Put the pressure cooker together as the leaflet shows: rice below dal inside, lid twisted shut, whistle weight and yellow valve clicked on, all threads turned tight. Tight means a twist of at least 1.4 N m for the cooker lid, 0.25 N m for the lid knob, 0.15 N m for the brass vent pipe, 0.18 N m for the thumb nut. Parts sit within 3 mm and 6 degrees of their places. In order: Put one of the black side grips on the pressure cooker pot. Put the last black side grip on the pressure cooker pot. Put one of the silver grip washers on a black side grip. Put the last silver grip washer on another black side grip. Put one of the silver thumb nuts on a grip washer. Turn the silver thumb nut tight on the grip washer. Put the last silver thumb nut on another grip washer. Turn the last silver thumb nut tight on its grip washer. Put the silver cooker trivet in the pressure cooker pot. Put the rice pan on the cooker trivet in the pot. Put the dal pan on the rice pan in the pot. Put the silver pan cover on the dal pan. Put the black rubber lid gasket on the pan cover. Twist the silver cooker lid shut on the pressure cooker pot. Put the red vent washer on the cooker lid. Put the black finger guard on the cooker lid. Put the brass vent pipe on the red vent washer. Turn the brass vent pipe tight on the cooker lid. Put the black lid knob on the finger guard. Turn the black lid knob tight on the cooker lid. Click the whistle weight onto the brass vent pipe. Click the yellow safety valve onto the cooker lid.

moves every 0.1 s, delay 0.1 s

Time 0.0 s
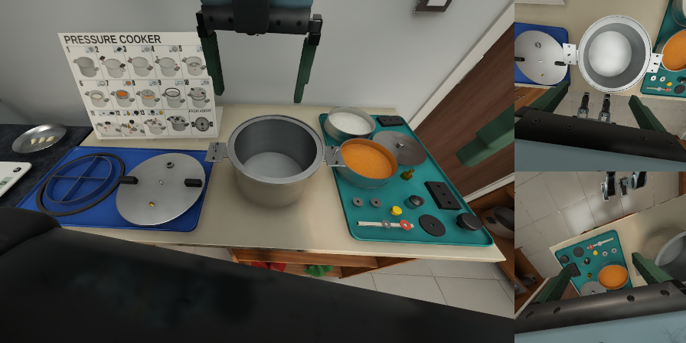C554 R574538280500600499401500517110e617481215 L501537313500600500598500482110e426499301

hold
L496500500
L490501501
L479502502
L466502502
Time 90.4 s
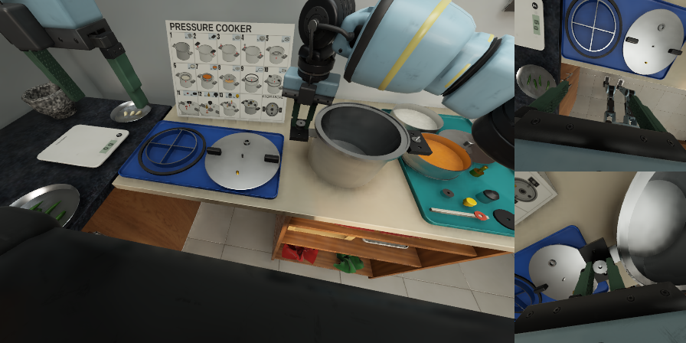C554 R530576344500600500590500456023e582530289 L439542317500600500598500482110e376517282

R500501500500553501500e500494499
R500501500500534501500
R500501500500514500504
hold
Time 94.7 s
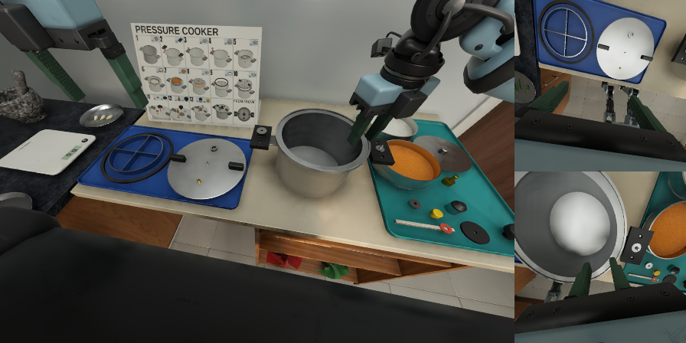C554 R556566319500600500596500527033e612528271 L439542317500600500598500482110e374517282

B515470501
B513474500
B510478500
B508483500
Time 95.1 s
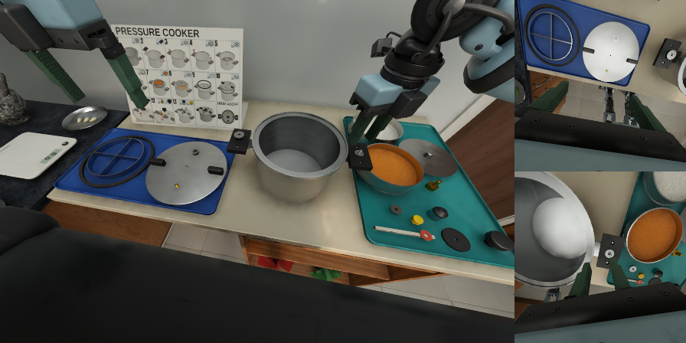C554 R556566319500600500596500527033e613528271 L439542317500600500598500482110e374517282

B505489501
hold
hold
hold
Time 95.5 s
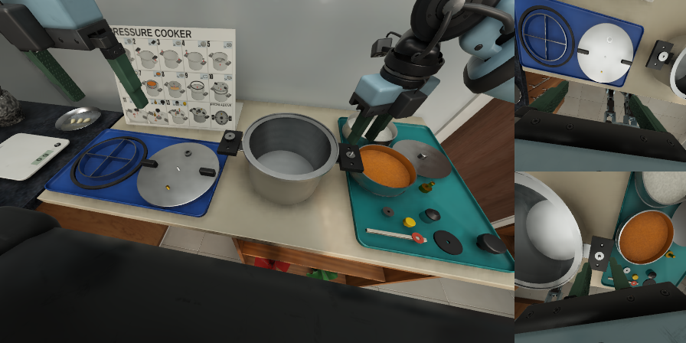C554 R556566319500600500596501527033e614528271 L439542317500600500598500482110e376517282

hold
hold
R502496499500498500500
R503493497500495500500
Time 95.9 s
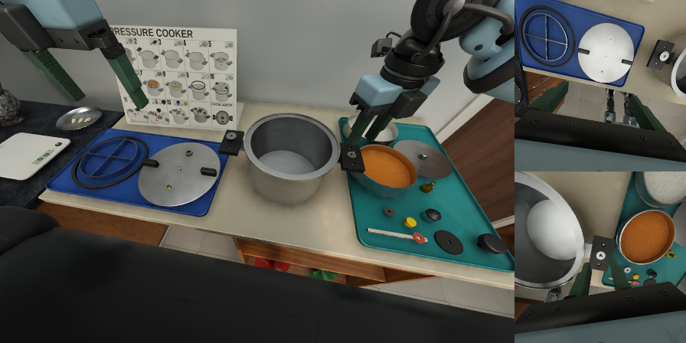C554 R557566319500600500596500528033e614528271 L439542317500600500598500482110e376517282

R508499492500488500500
R516509486500479499500
R524518479500468499500
R529524474500461500500
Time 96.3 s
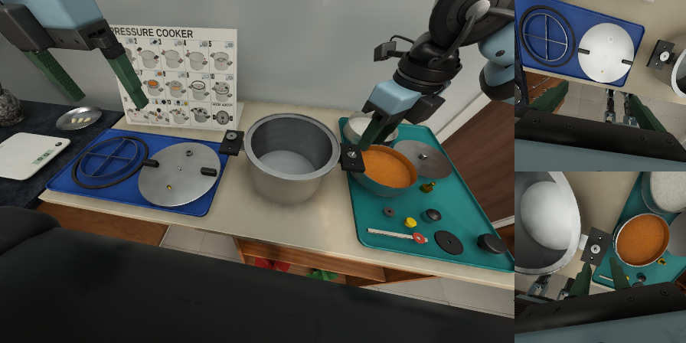C554 R562567315500600500587500550033e618529268 L439542317500600500598500482110e376517282

R530530473500458500500
R529535473500458500500
R529539473500458499500e525518463
R528539474500460499500
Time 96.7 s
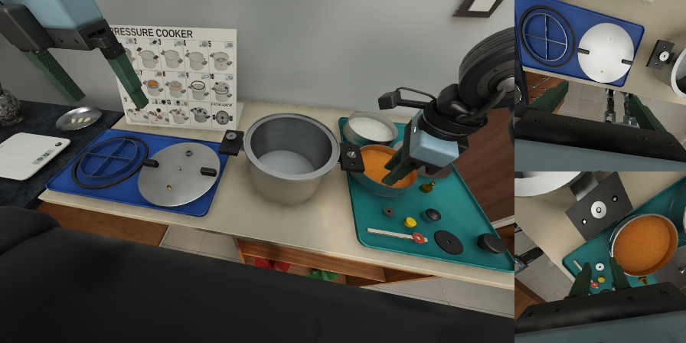C554 R574580303500600500542500591033e630538255 L439542317500600500598500482110e376517282

R522531479500468500500
R516524485499477500500
R509514492500485500500
R505508496500492500500
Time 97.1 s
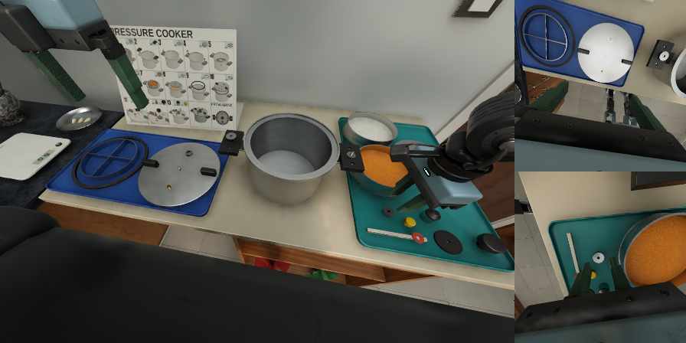C554 R583593295500600500501500600033e637544242 L439542317500600500598500482110e376517282

R503503498500496500500
R501501499
R500501499
hold
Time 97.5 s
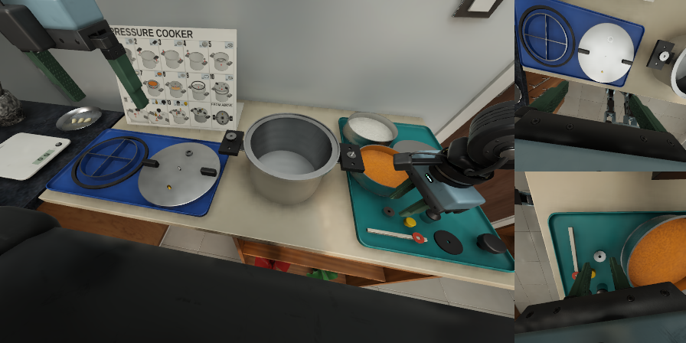C554 R584594295499600500495500600033e638545240 L439542317500600500598500482110e376517282

R500500500
hold
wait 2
R500506500500499499500
R499512500500497499500
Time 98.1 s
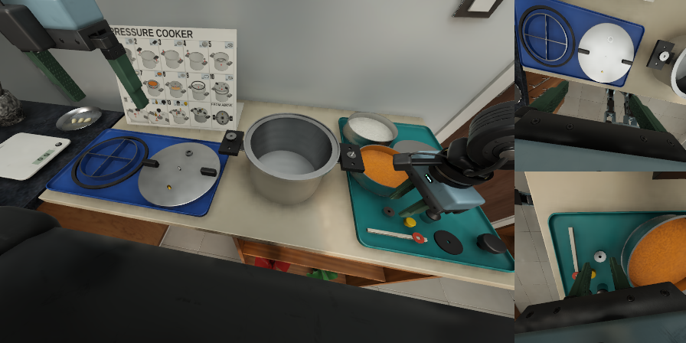C554 R584595295500600500495500600033e638545240 L439542317500600500598500482110e376517282

R499518500500497500500
R499521500500497500500
R500517500500498500500
R500511500
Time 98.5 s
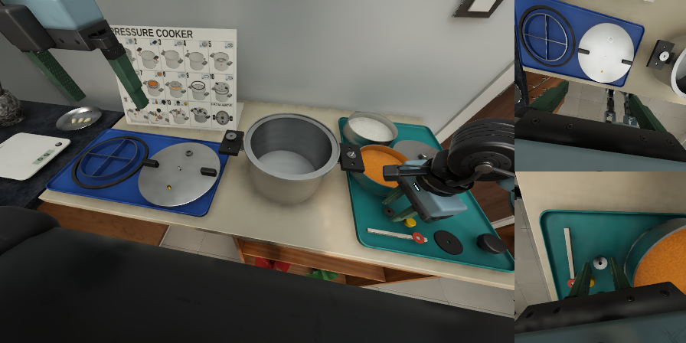C554 R584603294500600500491500600033e638548240 L439542317500600500598500482110e376517282

R500506501
R500503500
hold
hold
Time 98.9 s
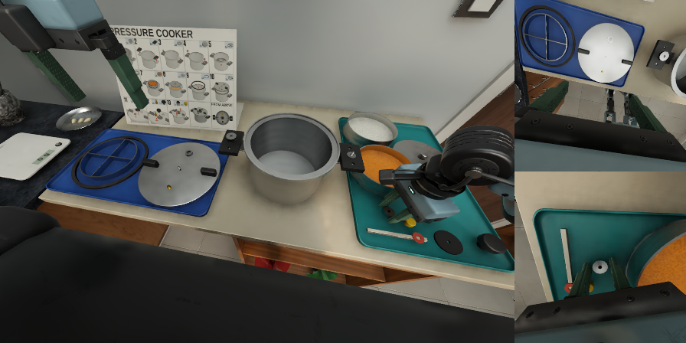C554 R584605295500600500491500600033e638549240 L439542317500600500598500482110e376517282

hold
R500500500500500500467
hold
hold
hold
